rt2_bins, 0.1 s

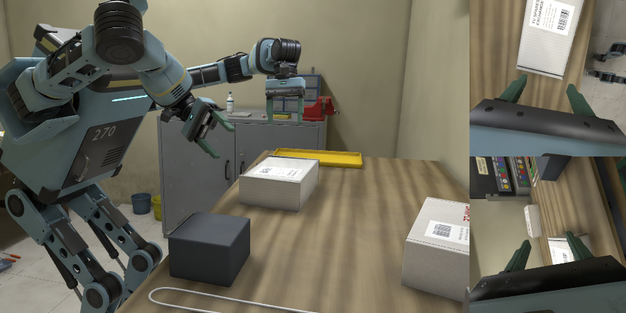R 522 -108 163, 80 -39 -45, -49 0 -87, 70. L 618 145 187, 8 -25 -96, -100 2 -9, 79. Base. Camera 888 -963 353, -35 91 -24, 93 36 0

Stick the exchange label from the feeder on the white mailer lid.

1 128 128 128 128 128 128 92 128 128 128 128 128 128 72 128 128 128
